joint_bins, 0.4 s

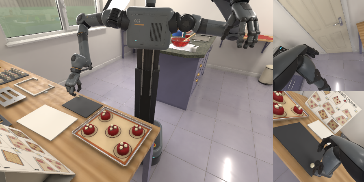R joints -51 77 -3 123 6 -26 72, 347 -436 47, 0 1 -100, 99 -16 0, 15, tips 17 25 108, 26 68 109, 6 44 75, -13 40 66. L joints 1 80 33 137 77 -99 53, 439 358 446, 0 -2 -100, -97 -24 0, 96, tips 17 13 122, 29 -106 123, 6 -107 125, -18 -107 121. Torso joints 801. Base. Camera 1081 56 572, -84 -11 -53, -14 99 2

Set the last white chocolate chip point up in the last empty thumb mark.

132 105 120 122 114 121 130 40 128 128 128 128 128 128 128 128 128 128 128 128 128 127 129 129 128 127 128 255 128 128 128 128 128 128 128 128 128 128 128 128 128 128 128 128
